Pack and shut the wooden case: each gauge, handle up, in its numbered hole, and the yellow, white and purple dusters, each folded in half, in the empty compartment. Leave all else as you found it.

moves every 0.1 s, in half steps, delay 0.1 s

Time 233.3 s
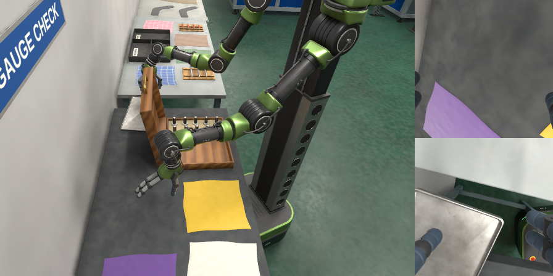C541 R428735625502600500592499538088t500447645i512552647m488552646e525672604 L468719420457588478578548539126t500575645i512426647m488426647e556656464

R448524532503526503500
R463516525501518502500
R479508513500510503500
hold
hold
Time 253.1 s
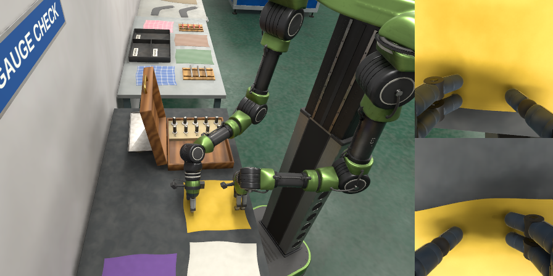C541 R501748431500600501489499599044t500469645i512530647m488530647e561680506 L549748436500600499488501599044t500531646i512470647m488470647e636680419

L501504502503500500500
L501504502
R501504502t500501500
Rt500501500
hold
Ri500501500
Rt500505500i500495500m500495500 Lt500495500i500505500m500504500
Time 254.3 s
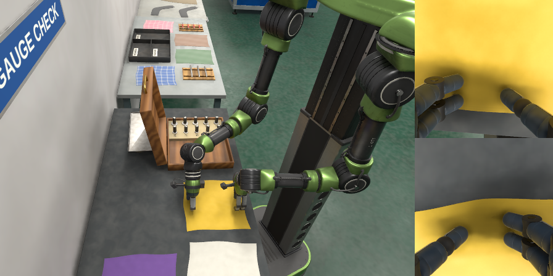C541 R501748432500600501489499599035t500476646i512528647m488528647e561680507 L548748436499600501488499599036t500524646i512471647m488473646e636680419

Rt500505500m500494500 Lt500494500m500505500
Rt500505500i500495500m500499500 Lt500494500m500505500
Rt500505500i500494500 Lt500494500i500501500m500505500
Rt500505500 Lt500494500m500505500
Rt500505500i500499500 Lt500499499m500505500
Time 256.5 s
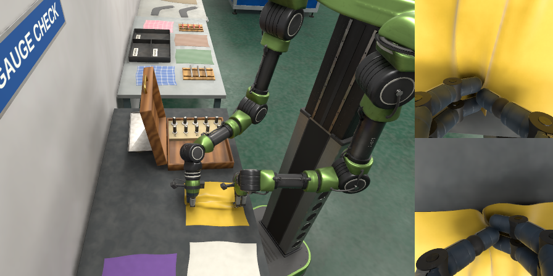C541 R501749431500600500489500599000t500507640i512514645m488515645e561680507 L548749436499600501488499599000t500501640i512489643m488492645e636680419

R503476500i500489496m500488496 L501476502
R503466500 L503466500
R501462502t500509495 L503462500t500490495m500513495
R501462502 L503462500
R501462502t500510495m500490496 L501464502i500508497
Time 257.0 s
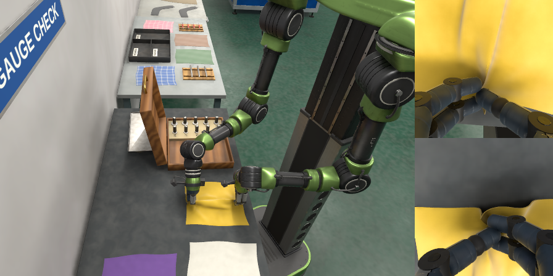C541 R501743431500600500489500599000t500508640i512512644m488512644e562680508 L549743436499600501488499599000t500500641i512489643m488492645e637680419

R500462500i500490496m500489496 L501464502t500489494m500513494
R500466500 L501466502
R501476502i500489496 L500476500
R501488502t500509494m500488496 Li500508497
Lm500514494
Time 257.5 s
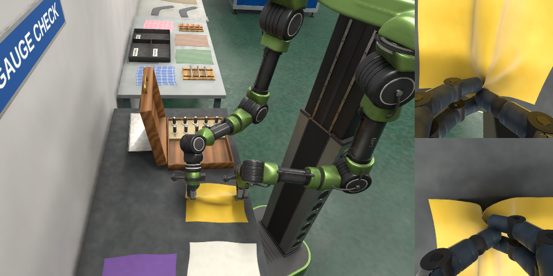C541 R501736431500600500489500599000t500509640i512512645m488512645e562680508 L549736436499600501488499599000t500500641i512490644m488492645e637680419

Rm500488495 L501498502
hold
Li500508497
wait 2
Lt500489495i500508497
Lt500490495i500507497
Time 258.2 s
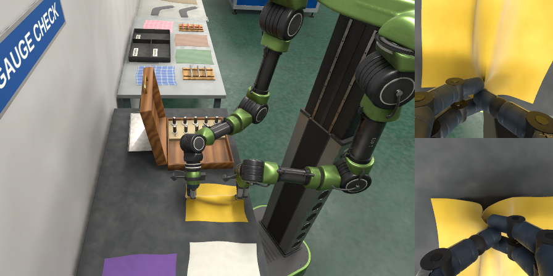C541 R501736431500600500489500599000t500508640i512512645m488512645e562680508 L549736436499600501488499599000t500498640i512492643m488495645e637680419

Lm500512494
Lt500490494i500508497m500513494
R501492502 L501492502
R503480503 L501482504
R502464506 L501464507
R501448507 L502450509
R501440510 L502438509
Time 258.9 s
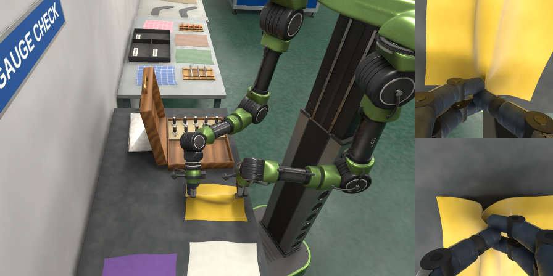C541 R501733432500600500489500599000t500508640i512512645m488512645e562680508 L548733437499600501488499599000t500498640i512492644m488495645e637680419

R499434511 L501434510
R499434511 L501432510
R501432510 L501432510
R501436510i500489495 L501436510
R501440507 L501442510
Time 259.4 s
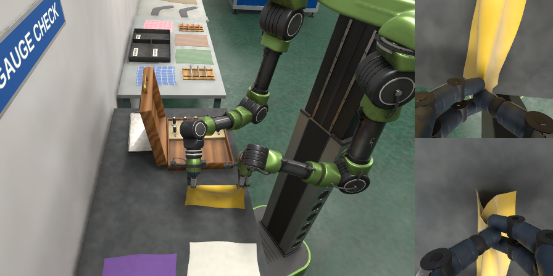C541 R500719434500600500489500599000t500508640i512512645m488512645e562680508 L548718439499600501488499599000t500498640i512492644m488495645e635680418

R501452507 L501452507
R501462504 L501462504
R501476504 L503476503
L503488503
hold
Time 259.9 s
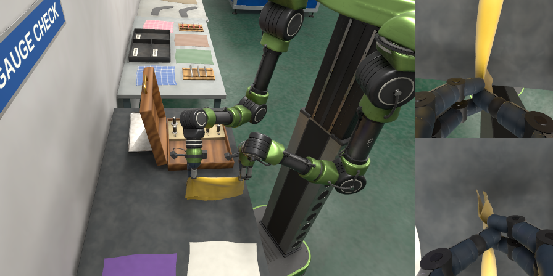C541 R500710435500600500489500599000t500508640i512512645m488512645e560680507 L548710440499600501488499599000t500498640i512492644m488495645e633680418

L501498502
hold
hold
hold
hold
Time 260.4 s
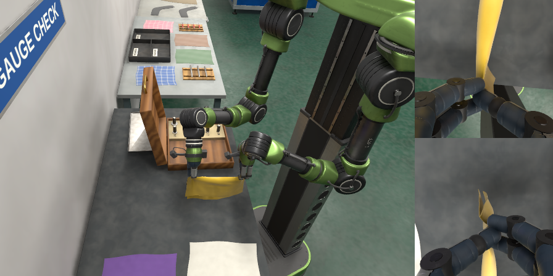C541 R500710435500600500489500599000t500508640i512512645m488512645e560680507 L548710440499600501488499599000t500498640i512492644m488495645e633680418

hold
hold
hold
B499495500
B496484500
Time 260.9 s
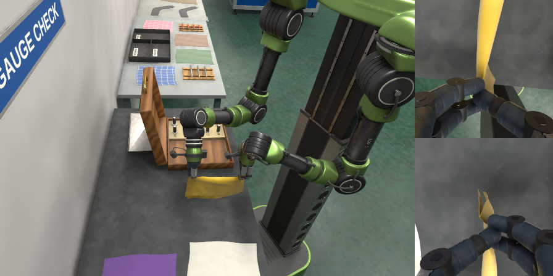C541 R500710435500600500489500599000t500508640i512512645m488512645e560680507 L548710440499600501488499599000t500498640i512492644m488495645e633680419

B492469500
B489457500
R499498517497500500500 B487449500
B486446500
B487449500
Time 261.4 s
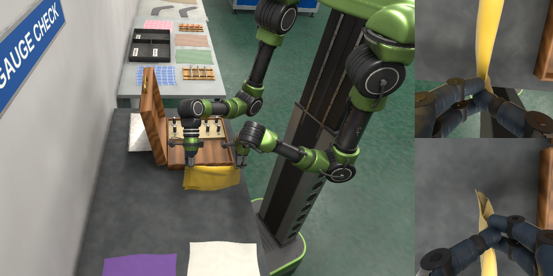C541 R495710456500600500489500599000t500508640i512512645m488512645e555680531 L543710461499600501488499599000t500498640i512492644m488495645e627680442

B489457500
B492470500
B496485500
hold
hold
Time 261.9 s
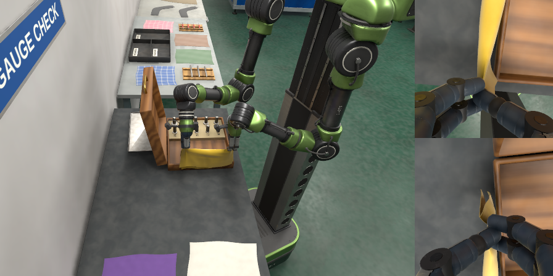C541 R492710473500600499489501599000t500508640i512512645m488512645e552679544 L539710479500600501488499599000t500498640i512492644m488495645e624680456

hold
hold
hold
hold
hold
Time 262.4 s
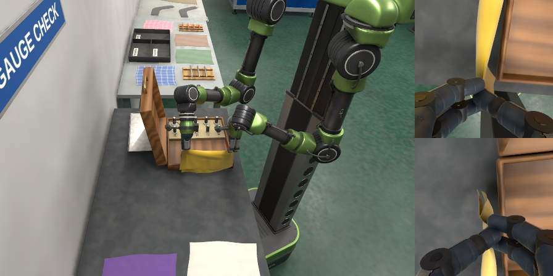C541 R492710472500600500489500599000t500508640i512512645m488512645e552680544 L540710477499600501488499599000t500498640i512492644m488495645e624680455

hold
hold
hold
hold
hold
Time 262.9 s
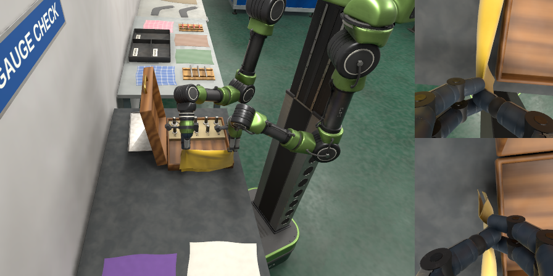C541 R492710472500600500489500599000t500508640i512512645m488512645e552680544 L540710477500600501488499599000t500498640i512492644m488495645e624680456

hold
hold
hold
hold
hold
